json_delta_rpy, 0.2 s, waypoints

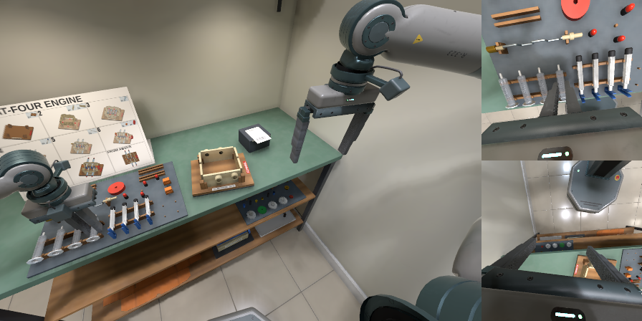R 431 -295 273, 0 0 -100, 0 100 0, 128. L 495 363 39, 0 0 -100, 21 -98 0, 16. Base. Head -13 43. Camera 135 -19 575, 71 -17 -68, -23 -97 0

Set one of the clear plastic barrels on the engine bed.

{"right": {"position": {"x": 0.1, "y": -0.8, "z": -0.3}, "rotation": {"roll": 0.0, "pitch": -0.1, "yaw": 0.0}}, "left": {"position": {"x": 7.5, "y": -12.0, "z": 30.0}, "rotation": {"roll": -0.5, "pitch": 0.0, "yaw": 0.0}, "grip": 0.00}, "base": {"forward": -0.4, "left": 0.3, "turn_left": 0.0}}
